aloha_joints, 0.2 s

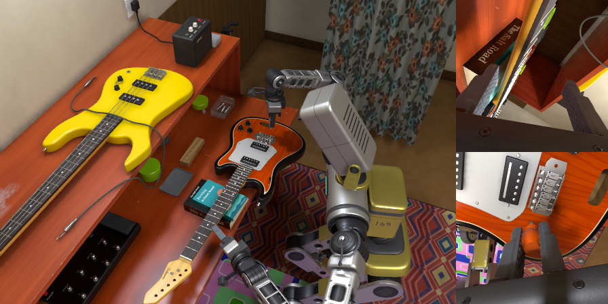R joints 77 87 -52 120 -74 109 -155, 312 -368 167, 1 6 -100, 19 -98 -6, 17. L joints 61 80 -77 130 -106 6 107, 436 148 125, 61 -75 -25, 36 -3 93, 75. Torso joints 223. Base. Camera 263 916 1368, 12 -67 -73, -99 -15 -3
[1.061, 1.394, -1.340, 2.275, -1.844, 0.107, 1.862, 0.68, 1.352, 1.524, -0.905, 2.100, -1.297, 1.910, -2.700, 0.16, 0.223, 0.000, 0.000, 0.000]

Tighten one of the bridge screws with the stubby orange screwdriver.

[0.661, 1.353, -0.974, 2.255, -2.216, 0.091, 2.093, 0.68, 1.326, 1.541, -0.921, 2.117, -1.320, 1.870, -2.755, 0.00, 0.223, 0.000, 0.000, 0.000]
